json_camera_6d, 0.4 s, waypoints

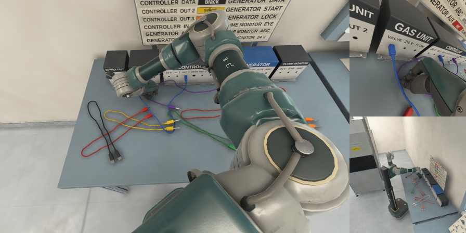R -129 -97 777, 0 49 87, 54 -73 41, 0, tips 13 42 125, 23 45 124, 6 49 126, -10 43 56, -22 42 51. Base. Head -37 60. Camera 1442, 0 -49 -87
{"arm": {"position": [-0.129, -0.097, 0.777], "rotation": [-0.839, -0.476, 0.263, 0.544, -0.732, 0.411], "gripper": 0.000, "thumb": [0.013, 0.042, 0.125], "index": [0.023, 0.045, 0.124], "middle": [0.006, 0.049, 0.126], "ring": [-0.010, 0.043, 0.056], "little": [-0.022, 0.042, 0.051]}, "base": [0.000, 0.000, 0.000], "head": [-0.653, 1.052]}

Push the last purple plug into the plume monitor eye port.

{"arm": {"position": [-0.129, -0.097, 0.778], "rotation": [-0.844, -0.472, 0.255, 0.536, -0.737, 0.411], "gripper": 0.000, "thumb": [0.016, 0.056, 0.120], "index": [0.022, 0.041, 0.122], "middle": [0.005, 0.043, 0.123], "ring": [-0.011, 0.043, 0.056], "little": [-0.021, 0.041, 0.051]}, "base": [0.000, 0.000, 0.000], "head": [-0.652, 1.051]}
